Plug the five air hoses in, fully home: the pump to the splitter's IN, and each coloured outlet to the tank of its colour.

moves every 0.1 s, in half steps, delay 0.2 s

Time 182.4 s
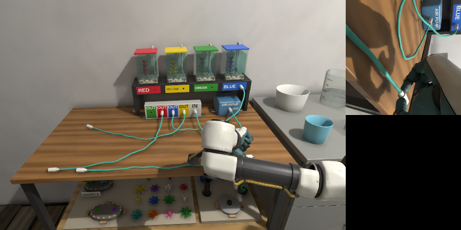C530 R552614377567574498503500600004t517531607i519554608m507544566r490542559l479541553e591581319

R498482511500492500500i501495497m500500501l500500501
R494468526500484500500t500505497i501492495
R492460542499472503500t500507496i502490494m500500499r500500499l500500499
R494464548499464503500m500500498r500501498
R492468552498460501500m500500497l500501498
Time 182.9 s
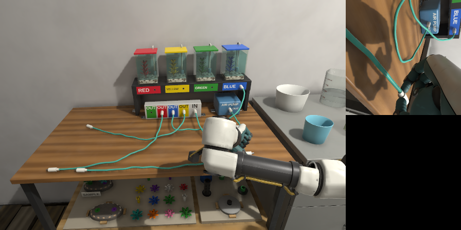C530 R551611381567574503496500600003t518531607i519555608m507544567r490542559l478541554e592581321

R490472553498460501500t500508494i503488491m500501498r500501498
R490472556498458501500t500510493i503486490
R491472557499458503500t500512492i504484489
R491472557499458503500t500514491i504483487m500500499l501500499
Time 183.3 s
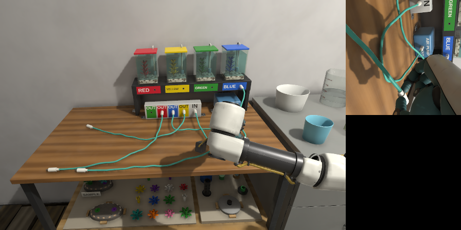C530 R550606391564575517472502596003t518532608i519555609m507544564r490543557l478542552e595583324

R491474557498460504500t500516490i504481486
R491474557498458504500t501517489i505480485
R492476559499460503500
R492476559498460501500
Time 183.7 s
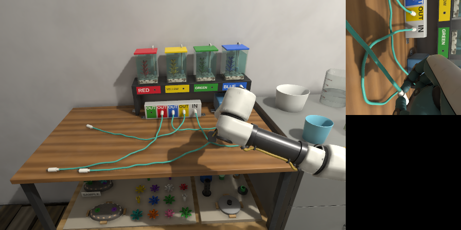C530 R547601403555577533446502584003t518532608i519555609m507545563r490543556l478542551e600584330

R490476560498460501500
R489476558498460504500
R490478560498458504500
R492478562499458503500
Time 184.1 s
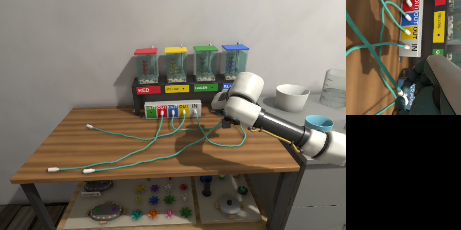C530 R545597416543578546425503566003t519532608i519554608m507545562r490543556l478542551e606583340

R492478562499460503500t499517488
R492480562498460504500
R491480564498460504500
R491482564498458504500
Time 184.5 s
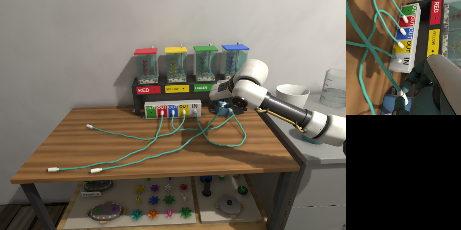C530 R542594429528579555409502542003t519532608i519554608m507545562r490543556l478542551e612580352

R491482564497458502500
R492484566497460502500
R494486562499464503500
R496492554499476503500
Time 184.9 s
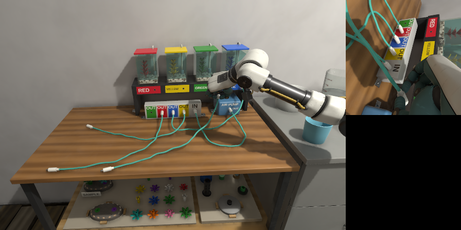C530 R539591445508580559401501511003t519532608i519554608m507545562r490543556l478542551e617570366

R497496541499488503500t498517487
R498498521t497515489i504482487r500500499
R499498506500498500500t497511492i503486491r500501499
Rt496506494i502490493m500500499
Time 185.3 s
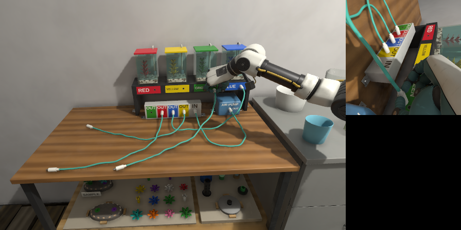C530 R537590455498581559400500497003t519532608i519555609m507545562r490543556l478542551e614563371

R502496496i502489493
hold
Rt500504496i499490493m500500501
hold
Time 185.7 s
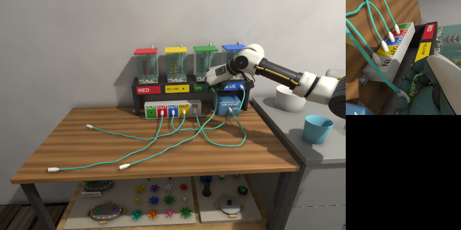C530 R537590456498581559400500496001t516534607i522555609m507545562r490544556l478542551e614563371

hold
Rt502503498
hold
hold
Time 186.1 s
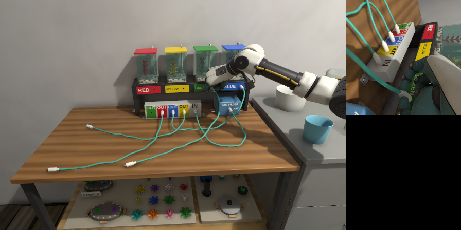C530 R537590456498581559400500496001t514534606i521555609m507545563r490544556l478542551e614563371

hold
Rt503503497i500489492
hold
hold
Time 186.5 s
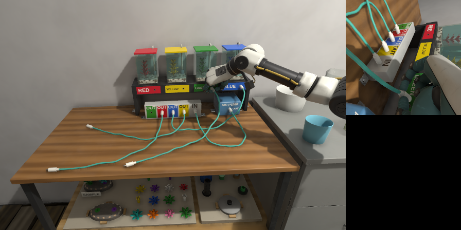C530 R537590456498581559400500496001t515534606i521555609m507545563r490544556l478542551e614563371

hold
hold
hold
hold
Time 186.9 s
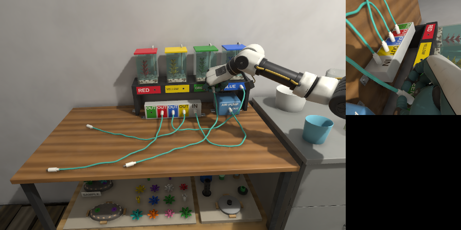C530 R537590456498581559400500496002t518534606i519555609m507545563r490544556l478542551e614563371

hold
hold
hold
hold
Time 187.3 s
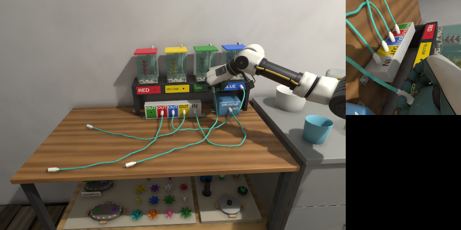C530 R537590456498581559400500496002t518534606i519555609m507545563r490544556l478542551e614563371

hold
hold
Rt498503497
hold
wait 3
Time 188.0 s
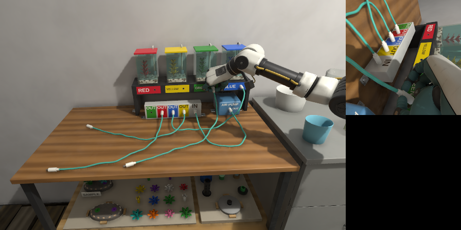C530 R537590456498581559400500496002t517534606i519555608m507545563r490544556l478542551e614563371

hold
R502504499
R504512502
R502518503
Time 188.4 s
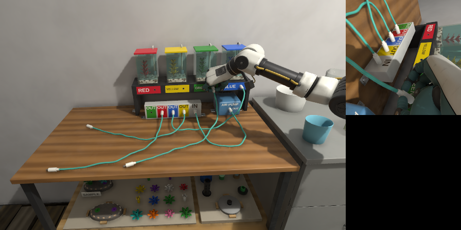C530 R537591456498581559400500496002t517534606i519555608m507545563r490544556l478542551e614563371

R504516502t500503498i503488492
R502508499
hold
hold
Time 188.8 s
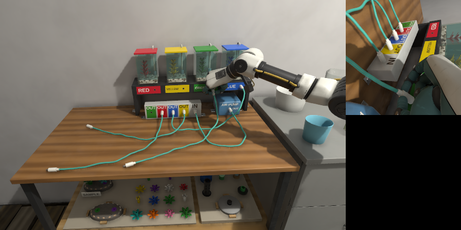C530 R537594457498581559400500496002t517534606i519555608m507545563r490544556l478542551e613563371

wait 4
R502494496
hold
hold
hold
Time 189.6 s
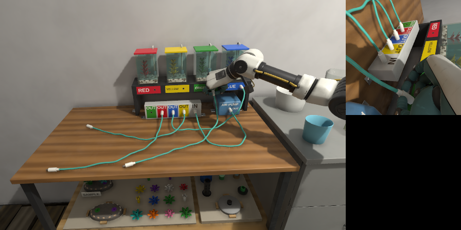C530 R537594457498581559400500496002t517533606i519555608m507545563r490544556l478542551e613563371

R499498503
R498500508
R500498510
R500494510
R501490509
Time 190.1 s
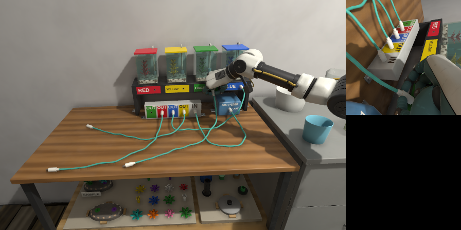C530 R537595458498581559400500496002t517533606i519555608m507545563r490544556l478542551e612562371

R503492508
hold
Rt499505497i503486490
Rt499507496i504485488
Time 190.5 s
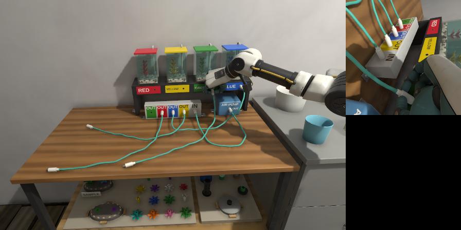C530 R537594460498581559400500496002t518533606i519555608m507545563r490544556l478542551e611560372

Rt499509495i504483487
Rt499511494i504482486
R501494502t500511494
R502496506t499509495i503484488
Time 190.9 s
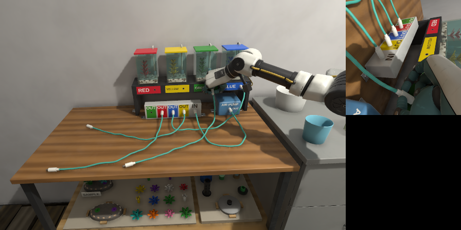C530 R537594460498581559400500496001t517534606i519555608m507545563r490544556l478542551e610560372

R502496506t499507496i503485489
R502494503t499506497i503486490
R503490501t498505497i502487490
R503488501i502487491
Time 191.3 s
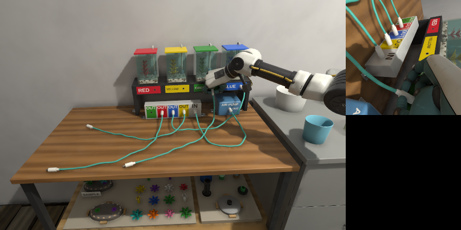C530 R537595461498581559400500496001t518533606i519555608m507545563r490544556l478542551e610559372

R503486501t498504498
R502486499i502488491
R503484498
R503484498
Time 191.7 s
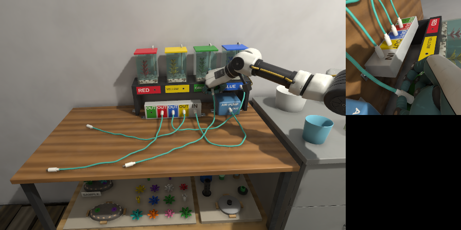C530 R537594460498581559400500496002t518533607i520554608m507545563r490544556l478542551e610560372

R502482499
R503482501
R503482501
R504482499
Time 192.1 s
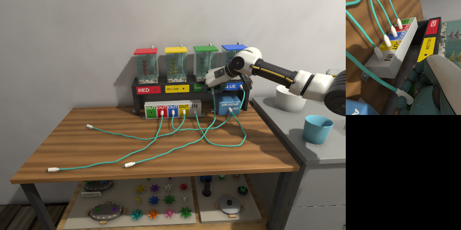C530 R537593460498581559400500496002t518533607i519555608m507545563r490544556l478542551e610560372

R504482499
R504482502
R504482502
R504482502
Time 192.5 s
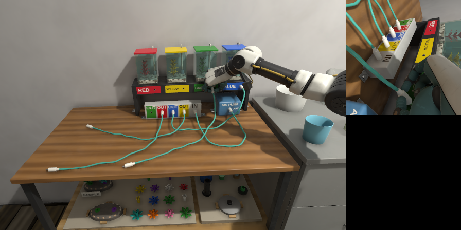C530 R537592460498581558400500496002t518533607i519555608m507545563r490544556l478542551e611560372

R504484502
hold
hold
hold
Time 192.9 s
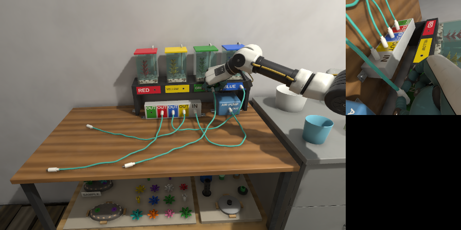C530 R537591460498581558400500496003t518532608i519555608m507545563r490544556l478542551e611560372

Rt498512493i504482486m500500501r500499501l500500501
Rt499520487i506476479
R504494502t500522485i507475477
R505496504t500524484i506473476
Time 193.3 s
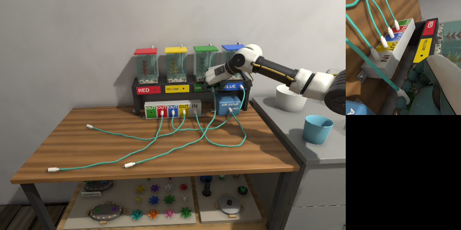C530 R537591460498581558400500496003t518532608i519555608m507545563r490543556l478542551e611560372

R504494502m500500499r500501499
R504490502
R504486502
R504484502
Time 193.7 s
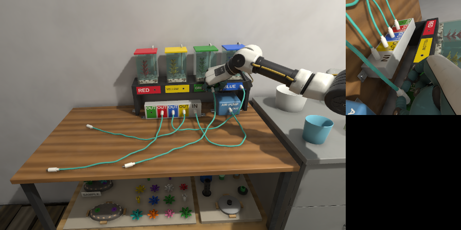C530 R537591460498581559400500496002t519533608i519555608m507545563r490543556l478542551e611560372

R505484504503496501500
R506484508506490501500
R508484512507488500500
R507484514508488502500
